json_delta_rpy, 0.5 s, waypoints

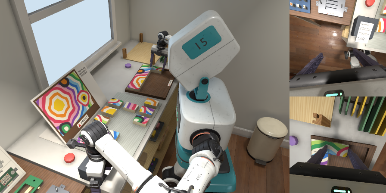R 254 -757 903, 12 -3 -99, -96 26 -13, 87. L 419 340 1052, 0 0 -100, 0 -100 0, 128. Base. Camera 244 796 1805, 5 -79 -61, -100 -7 1

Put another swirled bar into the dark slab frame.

{"right": {"position": {"x": -0.6, "y": 1.0, "z": 21.6}, "rotation": {"roll": -0.1, "pitch": -0.1, "yaw": 0.0}}, "left": {"position": {"x": 0.2, "y": -0.2, "z": -0.2}}}
